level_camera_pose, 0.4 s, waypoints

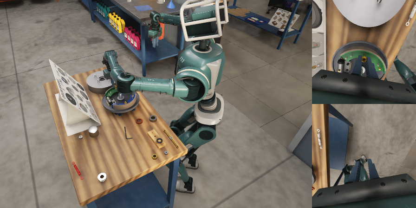R -1 743 1492, 1 100 -1, 56 1 83, 22. L -256 833 1116, 0 100 0, 87 -1 50, 13. Base. Camera 947, 0 67 75, 100 -1 0
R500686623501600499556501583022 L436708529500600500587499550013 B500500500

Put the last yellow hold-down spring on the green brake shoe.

L436711529500600500587500550000
